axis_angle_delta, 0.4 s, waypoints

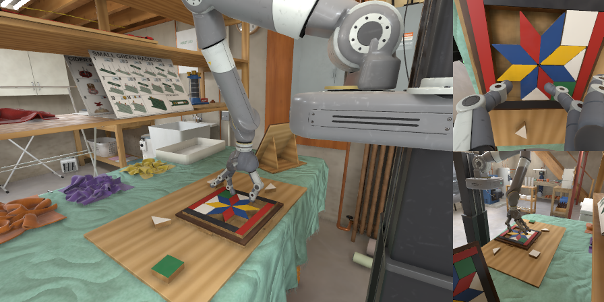R 398 -114 876, 5 -1 -100, 99 -11 5, 64, tips 0 -44 176, 30 122 160, 0 43 178, -30 124 158. Base. Camera 37 599 1259, 50 -83 -26, -86 -51 -2

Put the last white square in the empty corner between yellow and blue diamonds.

position: 13.6 -9.3 0.0; rotation: 0.06 0.17 -0.98 2.4; gripper: 6.4; thumb: 0.0 0.0 0.0; index: 0.0 0.4 -0.4; middle: 0.0 0.0 0.0; ring: 0.0 0.0 0.0
base: 0.0 0.0 0.0
